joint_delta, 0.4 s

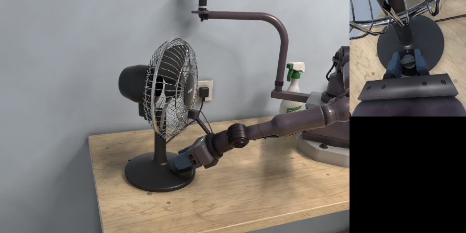R joints -11 97 -70 83 59 17 41, 412 -379 61, 6 -83 -56, -100 -8 0, 31. Camera 1136 -37 496, -83 -42 -36, -46 89 2

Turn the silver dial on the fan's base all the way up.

R536584368358439759748469
